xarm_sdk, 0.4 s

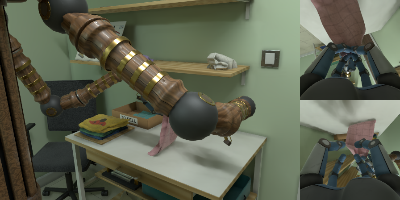R 622 -375 184, 33 80 -50, -52 60 61, 47, tips 0 -33 179, 33 0 179, 0 33 179, -33 0 179. L 607 -232 224, 25 -63 -74, 83 53 -17, 4, tips 0 13 174, 11 4 172, -2 -11 172, -15 1 175. Base. Camera -358 -874 617, 76 59 -28, 61 -79 -4
right.set_servo_cartesian([622.5, -375.3, 184.0, 129.4, 37.9, -175.7])
right.set_gripper_position(205)
right.move_thumb(0.0, -33.5, 179.0)
right.move_index(33.1, -0.3, 178.9)
right.move_middle(0.0, 33.2, 179.1)
right.move_ring(-33.2, -0.1, 179.0)
left.set_servo_cartesian([607.2, -232.1, 223.6, -166.7, 40.5, 131.4])
left.set_gripper_position(17)
left.move_thumb(0.0, 12.9, 174.0)
left.move_index(10.8, 3.7, 172.2)
left.move_middle(-2.2, -10.7, 172.4)
left.move_ring(-14.5, 0.8, 174.9)
base.move(0.0, 0.0, 0.0)

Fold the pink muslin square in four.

right.set_servo_cartesian([611.3, -366.6, 187.5, 132.6, 44.8, -173.6])
right.set_gripper_position(221)
right.move_thumb(0.0, -35.0, 179.0)
right.move_index(34.6, -0.3, 178.9)
right.move_middle(0.0, 34.7, 179.1)
right.move_ring(-34.7, -0.1, 179.0)
left.set_servo_cartesian([607.1, -232.1, 223.7, -166.7, 40.5, 131.4])
left.set_gripper_position(0)
left.move_thumb(0.0, -1.0, 164.9)
left.move_index(-9.2, -0.4, 158.9)
left.move_middle(-0.2, 10.3, 158.4)
left.move_ring(10.3, -0.2, 157.6)
